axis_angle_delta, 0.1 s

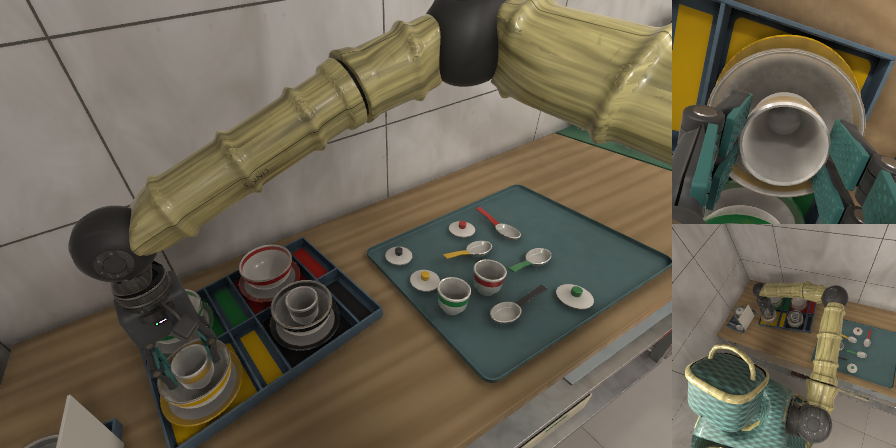R 714 197 99, 1 0 -100, 1 100 0, 54. Base. Camera 299 162 559, 68 -43 -59, -60 -79 -11

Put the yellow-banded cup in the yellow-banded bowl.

position: -0.1 0.0 -0.5; rotation: 0.68 -0.73 -0.06 0.1; gripper: 4.4
base: 0.0 0.0 0.0
